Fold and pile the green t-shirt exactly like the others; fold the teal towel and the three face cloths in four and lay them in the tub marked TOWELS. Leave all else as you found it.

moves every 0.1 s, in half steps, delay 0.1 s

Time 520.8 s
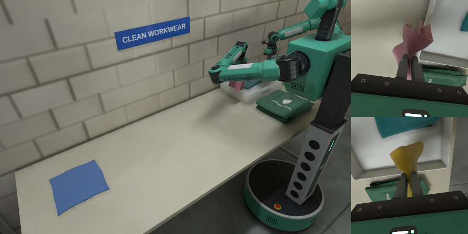C535 R681693699500600500582500557010e769610689 L608693656500600500582500557009e555655580

hold
R506500505502498499500
R515504516502496496500
R520506522504496495500
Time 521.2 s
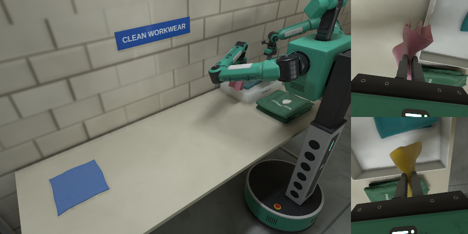C535 R682694700501600500581499558010e769610689 L608693656500600500582500557009e555655580

R520506525505496494500
R521506527505496494500
R522508528507494492500
R525510529507494492500
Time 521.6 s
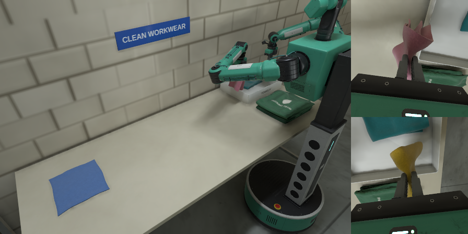C535 R686696707505600503580494560010e770611689 L608693656500600500582500557009e555655580

R525512529505494491500
R525516529505494491500
R523522530507494489500e486502505
R524528527509496488500e481504508
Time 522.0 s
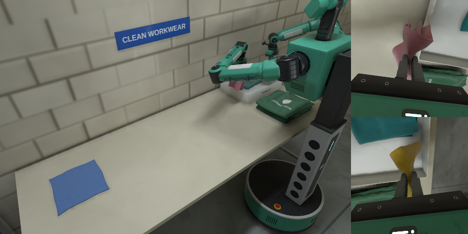C535 R692700714512599508576485564010e770612689 L608693656500600500582500557009e555655580

R520532522509496488500e479510509
R519540518509496488500e477522510
R517544515509496488500e482530509
R512548509509498488500e477530510
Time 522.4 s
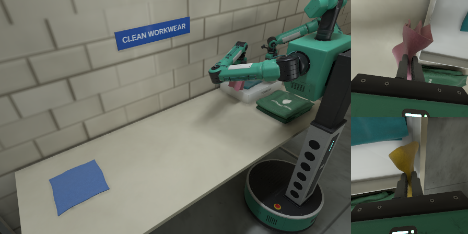C535 R696708719520597514573476565010e767614690 L608693656500600500582500557009e555654580

R506552505507498489500
R500556497507498489500
R491556489507500492500
R480548478505500494500
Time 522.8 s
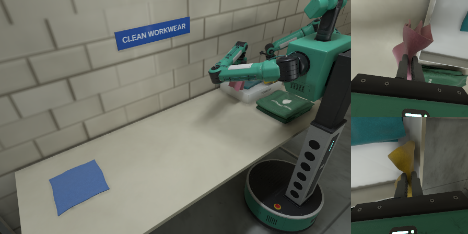C535 R697720720527594519569467564009e762620693 L608693656500600500582500557009e555655580

R468538469504500495500
R463534463504500495500
R462532464504500495500
R463532465506500495500
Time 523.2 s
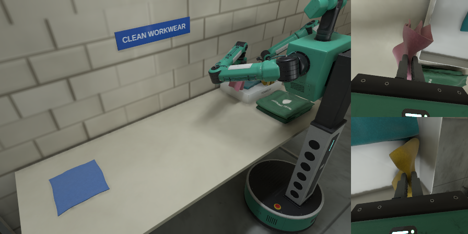C535 R691729714531593521568463563009e751625695 L608693656500600500582500557009e555655580

R465532464506500495500
R467532465504500495500
R468532469504500495500
R471530472504500495500
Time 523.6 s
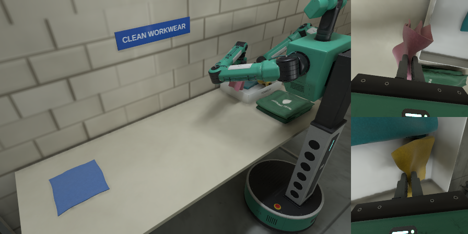C535 R683736708535590524567458561009e740630696 L608693656500600500582500557009e555655580

R474530472504498495500
R476530476504500495500
R480530478504500495500
R482528481504500495500
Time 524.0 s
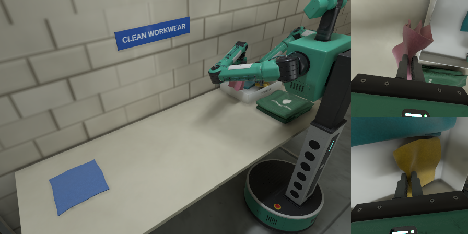C535 R678743703538588527565453560009e729636696 L608693656500600500582500557009e555655580

R487528483504500495500
R490526487505500496500
R493524491503498498500
R496514495
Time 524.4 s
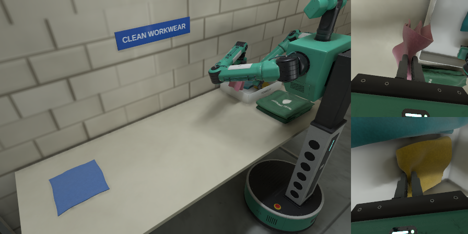C535 R675749700541586529563449559009e722641694 L608693656500600500582500557009e555655580

R499504496
R500500497500500500500
R500500497
R500500497499502498519
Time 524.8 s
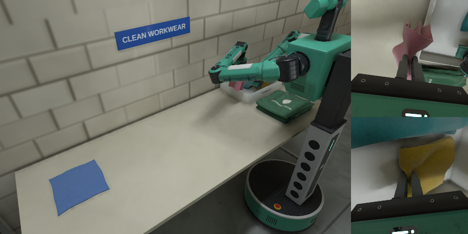C535 R674750700542586530562449559009e720642694 L608693656500600500582500557009e555655580

hold
R502498499500500500500
R502494499
R502492499
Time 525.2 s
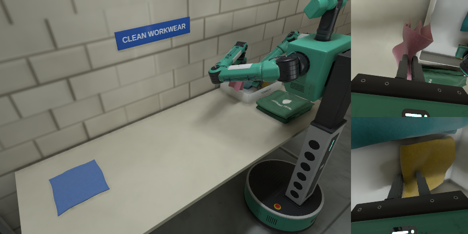C535 R674750700543585530562448559028e720643694 L607693656500600500582500557009e555655580

R499488496
R495482494
R490470490
R486464488e488476501
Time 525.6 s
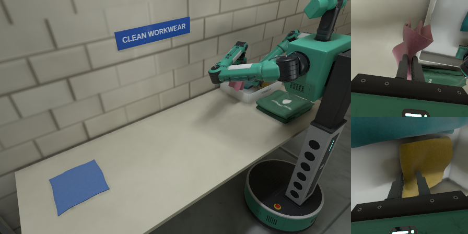C535 R674748699542586530562449559028e720641694 L608693656500600500582500557009e555655580

R491474492
R496490495
hold
hold
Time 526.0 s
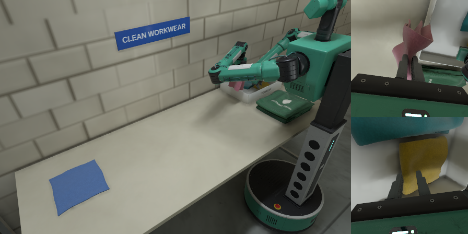C535 R672744698542585530562448559028e719638694 L608693656500600500582500557009e555655580

hold
hold
hold
R502498499
